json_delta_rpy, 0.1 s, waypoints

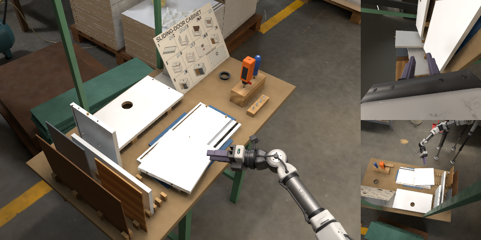R 722 -393 144, 90 34 -26, -12 -37 -92, 29. Base. Camera 334 263 1114, 43 -54 -72, -77 -63 1

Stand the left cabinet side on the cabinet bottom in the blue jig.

{"arm": {"position": {"x": 1.2, "y": 0.2, "z": -0.5}, "rotation": {"roll": 0.1, "pitch": 0.2, "yaw": 0.0}}, "base": {"forward": -22.8, "left": 40.5, "turn_left": 0.0}}
